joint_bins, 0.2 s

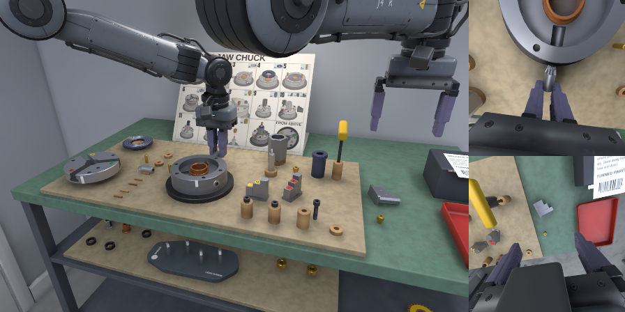R joints -11 -10 35 110 -17 -95 -20, 299 -400 186, 0 0 -100, 0 -100 0, 94. L joints 7 -2 -37 65 -8 -72 42, 370 7 50, 0 0 -100, 3 100 0, 17. Torso joints 787. Base. Camera -302 -285 382, 85 31 -43, 33 -94 -2

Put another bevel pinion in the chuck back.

128 128 128 128 128 128 128 255 127 128 130 129 130 128 131 0 128 128 128 128
